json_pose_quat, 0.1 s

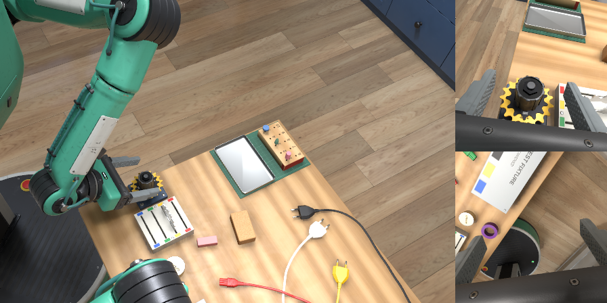R 614 -322 274, 0 0 -100, 0 -100 0, 110. L 444 36 79, 59 64 -49, 73 -68 -1, 80. Camera 692 -464 1019, -8 55 -83, 97 25 7
{"right": {"position": [0.614, -0.322, 0.274], "rotation": [0.001, -1.000, 0.000, 0.001], "gripper": 0.110}, "left": {"position": [0.444, 0.036, 0.079], "rotation": [0.206, -0.794, -0.341, -0.459], "gripper": 0.080}}

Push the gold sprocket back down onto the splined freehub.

{"right": {"position": [0.614, -0.322, 0.275], "rotation": [0.000, -1.000, 0.000, 0.000]}, "left": {"position": [0.439, 0.030, 0.120], "rotation": [0.187, -0.820, -0.351, -0.412], "gripper": 0.109}}
